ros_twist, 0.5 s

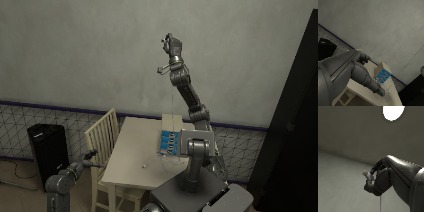R 466 -199 866, 94 -29 15, -18 -5 98, 5, tips 15 26 90, 16 49 92, 5 37 54, -9 35 48, -18 35 44. L 426 183 387, -19 -96 -18, -97 21 -8, 81, tips 13 10 103, 18 -89 104, 3 -90 105, -11 -90 102, -24 -88 86. Camera -283 530 1061, 64 -62 -46, -66 -74 8

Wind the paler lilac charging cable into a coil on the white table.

right_twist: {linear: {x: 0.145, y: 0.125, z: -0.015}, angular: {x: -0.37, y: -0.08, z: -0.33}}
right_gripper: {position: 0.000}
right_thumb: {thumb_x: 0.000, thumb_y: 0.000, thumb_z: 0.000}
right_index: {index_x: 0.000, index_y: 0.000, index_z: 0.000}
right_middle: {middle_x: 0.000, middle_y: 0.000, middle_z: 0.000}
right_ring: {ring_x: 0.000, ring_y: 0.000, ring_z: 0.000}
right_little: {little_x: 0.000, little_y: 0.000, little_z: 0.000}
left_twist: {linear: {x: 0.000, y: 0.001, z: 0.000}, angular: {x: 0.00, y: 0.00, z: 0.00}}
left_gripper: {position: 0.081}
left_thumb: {thumb_x: 0.000, thumb_y: 0.000, thumb_z: 0.000}
left_index: {index_x: 0.000, index_y: 0.000, index_z: 0.000}
left_middle: {middle_x: 0.000, middle_y: 0.000, middle_z: 0.000}
left_ring: {ring_x: 0.000, ring_y: 0.000, ring_z: 0.000}
left_little: {little_x: 0.000, little_y: 0.000, little_z: 0.000}
